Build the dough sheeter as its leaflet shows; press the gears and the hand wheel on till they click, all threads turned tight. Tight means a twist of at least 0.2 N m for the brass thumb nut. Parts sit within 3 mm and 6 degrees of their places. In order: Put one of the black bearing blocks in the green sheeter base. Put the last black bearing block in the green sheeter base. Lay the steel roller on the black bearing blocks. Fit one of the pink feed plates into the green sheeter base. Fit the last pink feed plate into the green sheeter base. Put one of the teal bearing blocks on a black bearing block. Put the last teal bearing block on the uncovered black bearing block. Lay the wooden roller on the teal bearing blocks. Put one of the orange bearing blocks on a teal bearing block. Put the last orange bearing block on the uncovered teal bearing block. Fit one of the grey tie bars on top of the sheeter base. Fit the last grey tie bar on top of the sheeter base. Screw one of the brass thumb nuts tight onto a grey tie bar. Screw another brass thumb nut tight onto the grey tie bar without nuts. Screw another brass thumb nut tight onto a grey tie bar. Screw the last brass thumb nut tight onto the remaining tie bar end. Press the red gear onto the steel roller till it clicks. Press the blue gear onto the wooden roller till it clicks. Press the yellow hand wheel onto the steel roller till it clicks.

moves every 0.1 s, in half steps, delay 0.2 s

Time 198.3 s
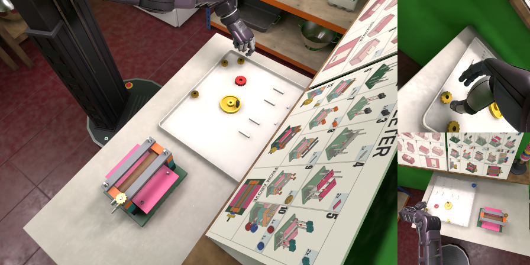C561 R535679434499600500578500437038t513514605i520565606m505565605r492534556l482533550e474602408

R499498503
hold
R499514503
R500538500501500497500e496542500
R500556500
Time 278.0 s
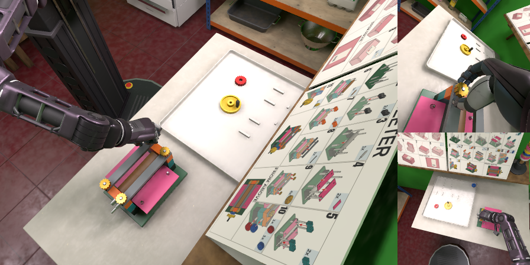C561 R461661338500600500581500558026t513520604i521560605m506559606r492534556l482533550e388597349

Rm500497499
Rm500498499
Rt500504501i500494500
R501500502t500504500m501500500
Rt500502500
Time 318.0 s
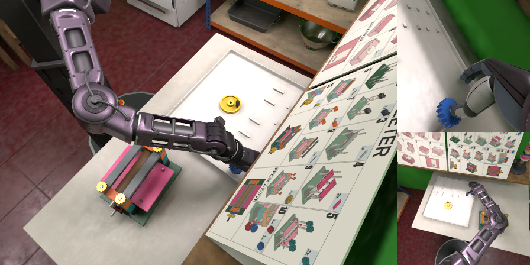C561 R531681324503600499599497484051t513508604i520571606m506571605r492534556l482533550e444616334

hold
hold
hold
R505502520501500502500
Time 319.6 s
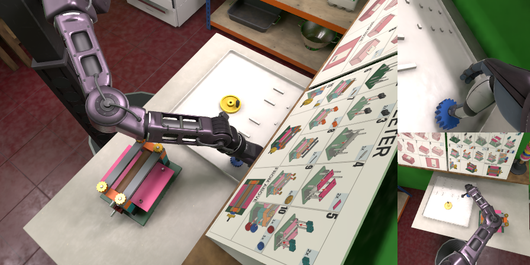C561 R533690332501600500599499484053t513506605i520571606m506571605r492534556l482533550e447624338

R499484503
R499480503
R499482503
R498488501
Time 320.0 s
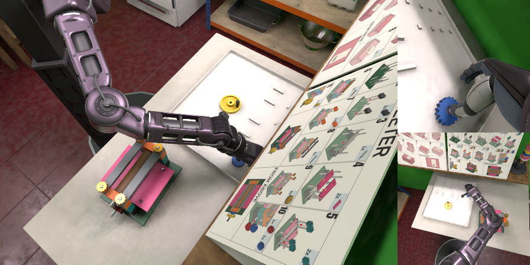C561 R533688333501600500599499484051t513507605i520571606m506571605r492534556l482533550e447623337

hold
hold
hold
R495490503500514500500
R488480503500530500500
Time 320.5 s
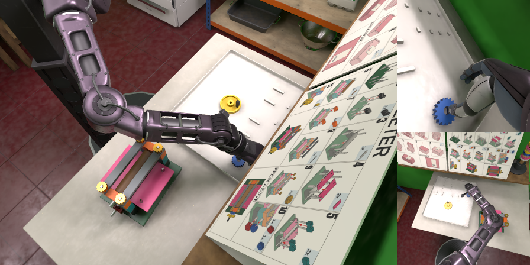C561 R533687333501600500599499484051t513507605i520571606m506571605r492534556l482533550e446622337

R485474505500540500500
R483474506499542498500
R483476506499542498500
R485474505499542498500
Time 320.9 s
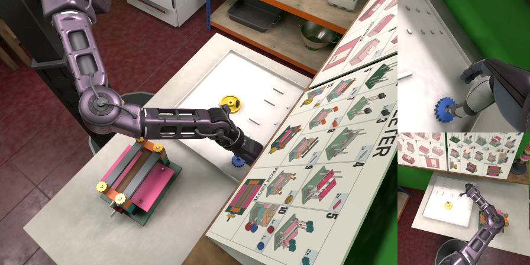C561 R531683333501600500594499465051t513507605i520571606m506571605r492534556l482533550e444620335

R484474503500542500500
R484474503500542500500
R485478505500542500500e507496501
R485482505497540499500e508500503
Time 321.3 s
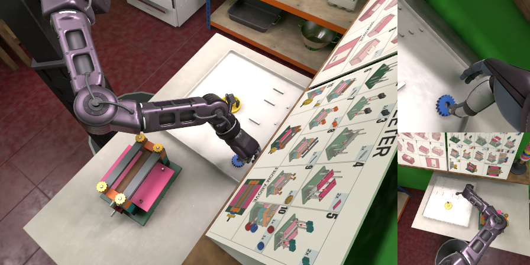C561 R528678333502600499579498439051t513507605i520571606m506571605r492534556l482533550e443619335

R488500503497532499500e508514507
R491520504500522500500
R495520504500512500500
hold
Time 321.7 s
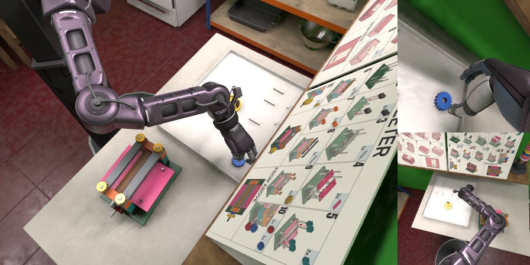C561 R525677334502600498562497422051t513507605i520571606m506571605r492534556l482533550e445621336

R499500503
hold
hold
R500514500501500502500
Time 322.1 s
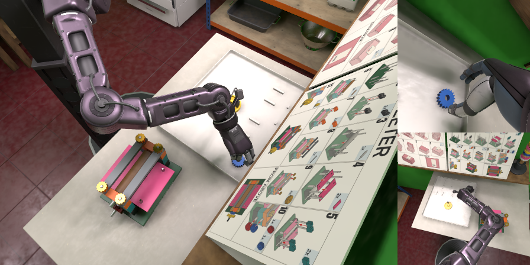C561 R525679334502600498559497419051t513507605i520571606m506571605r492534556l482533550e445622336

R500530500
R501544502
R501546502
R500544500
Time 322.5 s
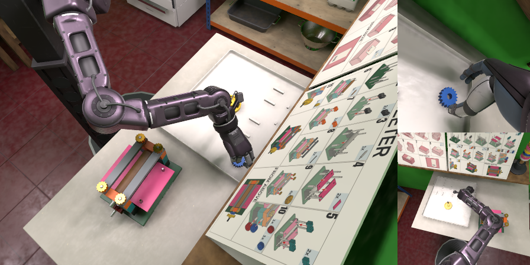C561 R525684334501600498559498419051t513507605i520571606m506571605r492534556l482533550e446625338

R498536501
R498520501
R499508503
hold
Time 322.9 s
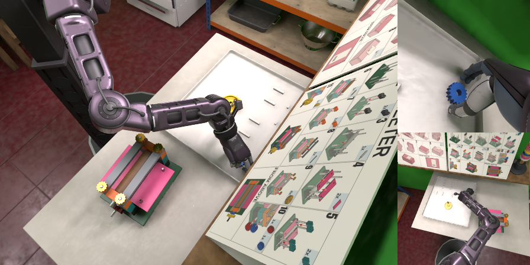C561 R525691334501600498559498419051t513507605i520571606m506571605r492534556l482533550e446629340

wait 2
Rt500504500i500497500m500495500
hold
Rt500505500i500497500m500495500
Rt500504500i500496500m500495500
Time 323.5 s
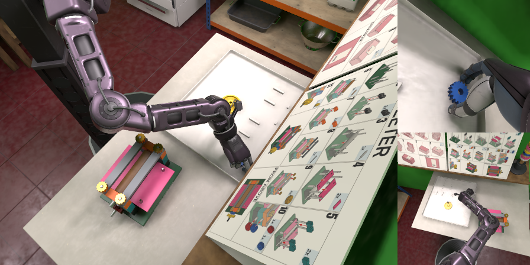C561 R525692334501600498559498419048t513509605i520570606m506569605r492534556l482533550e446629340

Rt500504500i500495500m500495500
Rt500504500i500494500m500495500
Rt500504500i500494500m500495500
Rt500504500i500493500m500495500
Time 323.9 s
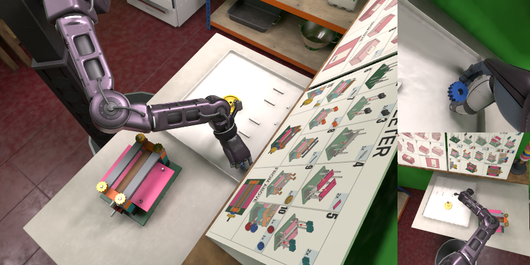C561 R525692334501600498559498419038t513513605i520565606m506563605r492534556l482533550e446629340

Rt500499500i500493500m499500500
Rt500508499i500495499m500497499
Rt502525493i499489496m500490496r500500498l500500498
Rt503533489i498486495m500486494
